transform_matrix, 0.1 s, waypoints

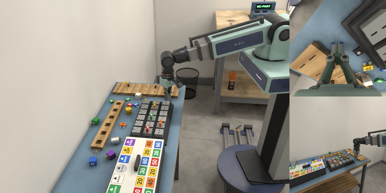R 555 -6 843, 0 0 -100, 80 59 0, 0. Base. Camera 674 1113 1588, 0 -84 -54, -100 3 -6
matrix: -0.594 0.804 -0.001 0.555 0.804 0.594 0.004 -0.006 0.004 0.001 -1.000 0.843; gripper: 0.000
base: 0.000 0.000 0.000

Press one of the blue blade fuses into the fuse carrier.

matrix: -0.587 0.809 -0.003 0.556 0.809 0.587 0.008 -0.005 0.009 0.002 -1.000 0.842
